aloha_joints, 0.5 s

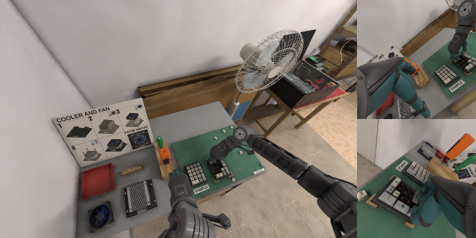R joints 28 51 -46 85 91 -69 -82, 460 -289 38, 1 -6 -100, -9 99 -6, 10, tips 18 29 107, 17 65 108, 7 43 74, -10 40 66. L joints 7 -5 -60 130 -31 -115 42, 314 -53 248, 0 0 -100, -100 0 0, 96, tips 15 12 123, 21 -106 124, 4 -106 125, -13 -107 122. Torso joints 574. Base. Camera 231 -17 799, 57 -14 -81, -23 -97 0
[0.127, -0.088, -1.050, 2.275, -0.542, -2.008, 0.726, 1.00, 0.015, 0.012, 0.123, 0.021, -0.106, 0.124, 0.004, -0.106, 0.125, -0.013, -0.107, 0.122, 0.480, 0.898, -0.799, 1.491, 1.582, -1.212, -1.434, 0.11, 0.018, 0.029, 0.107, 0.017, 0.065, 0.108, 0.007, 0.043, 0.074, -0.010, 0.040, 0.066, 0.574, 0.000, 0.000, 0.000]

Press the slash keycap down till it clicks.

[0.127, -0.088, -1.050, 2.276, -0.542, -2.008, 0.726, 1.00, 0.015, 0.012, 0.123, 0.021, -0.106, 0.124, 0.004, -0.106, 0.125, -0.013, -0.107, 0.122, 0.480, 0.885, -0.805, 1.470, 1.573, -1.209, -1.443, 0.11, 0.018, 0.028, 0.107, 0.017, 0.065, 0.108, 0.007, 0.043, 0.073, -0.010, 0.041, 0.066, 0.574, 0.000, 0.000, 0.000]
